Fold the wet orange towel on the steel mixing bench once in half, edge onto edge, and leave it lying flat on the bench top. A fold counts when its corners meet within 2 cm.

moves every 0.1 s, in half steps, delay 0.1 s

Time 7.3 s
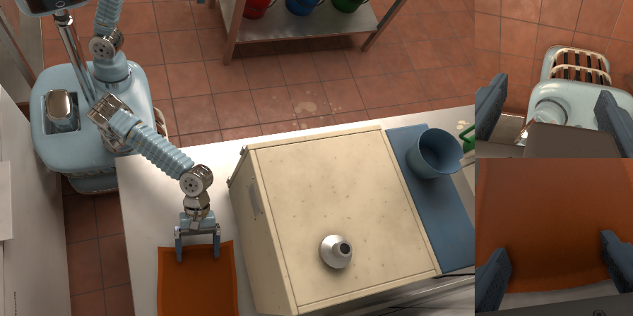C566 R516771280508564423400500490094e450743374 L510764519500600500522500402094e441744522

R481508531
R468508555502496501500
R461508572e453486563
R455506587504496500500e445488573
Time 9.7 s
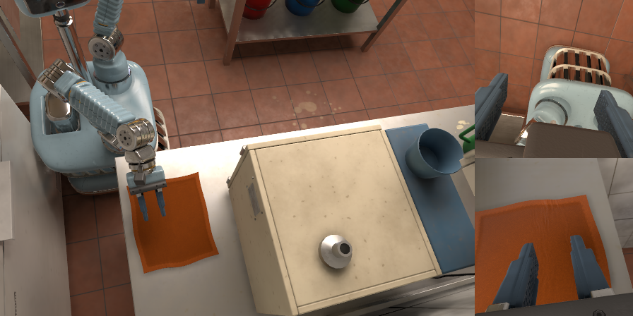C566 R484755300524559423404500470036e415744396 L510764519500600500522500402094e441744522

R485498447
R493496471496500498500
hold
hold
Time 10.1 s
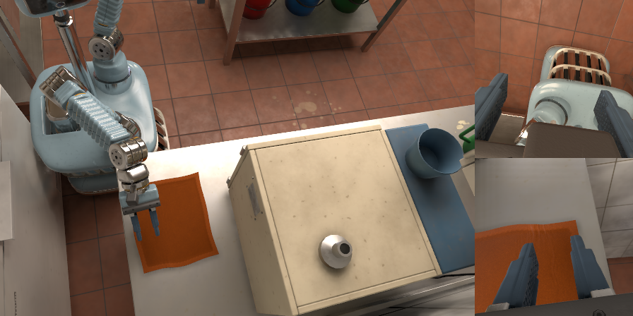C566 R482755291524558422404500470036e416744393 L510763519500600500522500402094e441744522

R497498501
hold
R497502489
R497506471500502500500
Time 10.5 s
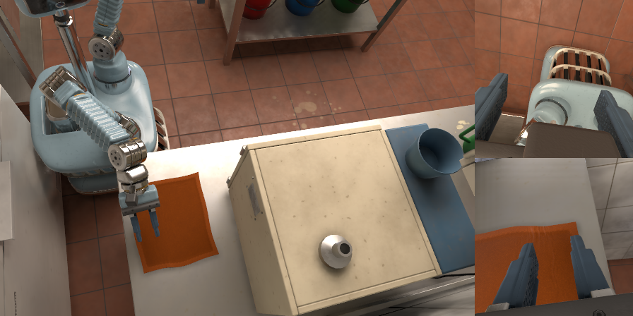C566 R482755290524557422404500470036e416744393 L510763519500600500522500402094e441744522

R496516448500504500500
R498526428500504500500
R498540424500504500500
R497552430500504500500
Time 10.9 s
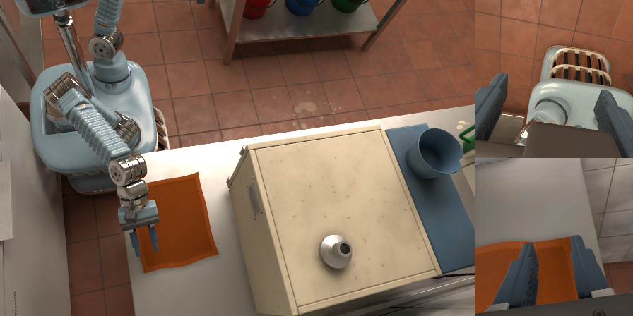C566 R482761277522558421404500473036e422743386 L510763519500600500522500402094e441744522

R495554450498504499500
R495550470
R500532491
R511514501
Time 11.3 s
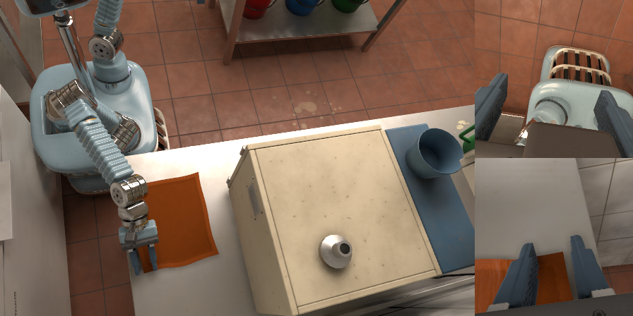C566 R482771270521557421403500475035e425743383 L510763519500600500522500402094e441744522

R513504505
hold
R504504502502500501464
hold
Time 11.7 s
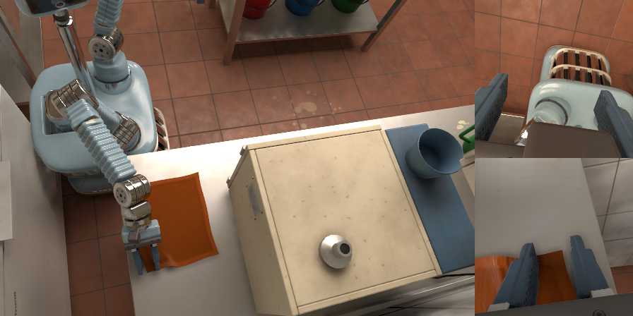C566 R484771271521557420403501475034e426742383 L510764519500600500522500402094e441744522

hold
hold
hold
hold
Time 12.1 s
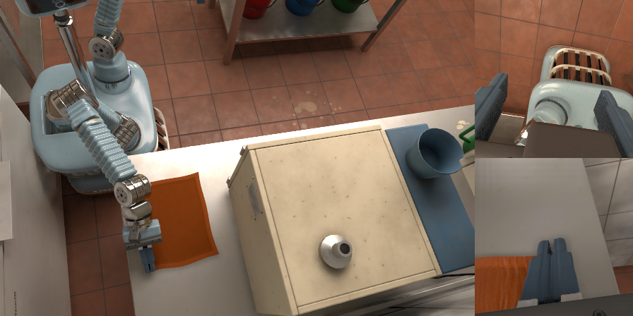C566 R484771271522557420403501474004e426742383 L510764519500600500522500402094e441744522

hold
R502494501
R508480502
R519462503
R527446505
R536440508
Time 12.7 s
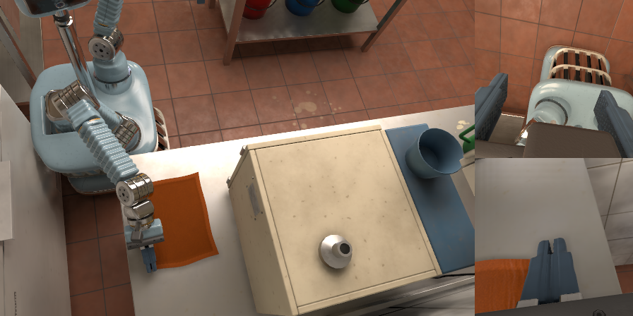C566 R487766271521557421403500475003e428743381 L510763519500600500522500402094e441744522

R540440510
R546446511
R551454511
R547472509
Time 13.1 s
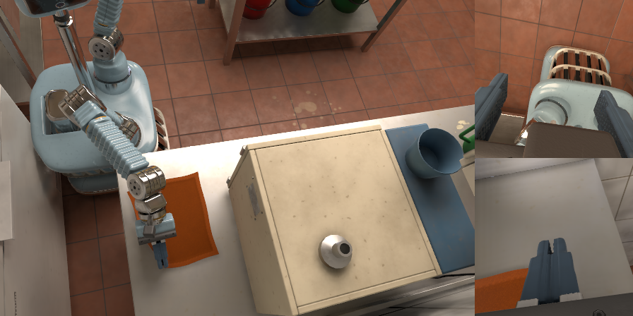C566 R496755273521558421403500475003e434742378 L510763519500600500522500402094e441744522

R538482509
R522490505
hold
hold
